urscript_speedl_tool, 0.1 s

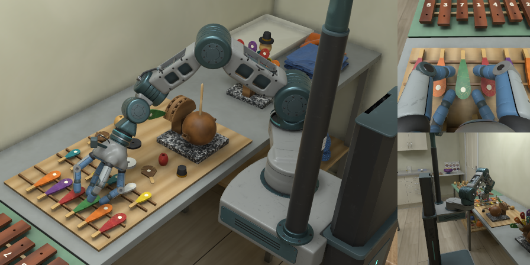R -235 1071 1263, -43 74 -52, -21 47 86, 53, tips 0 -35 158, 38 0 157, 0 37 157, -37 0 157. Base. Camera 1114, 3 56 83, 100 -6 0

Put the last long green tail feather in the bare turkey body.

speedl(in_tool([0.000, 0.000, 0.000, 0.00, 0.00, 0.00]), a=5)
rq_move(185)
set_thumb([0.000, 0.018, 0.000])
set_index([-0.015, 0.000, 0.000])
set_middle([0.000, -0.015, 0.000])
set_ring([0.012, 0.000, -0.001])
set_base([0.000, 0.000, 0.00])
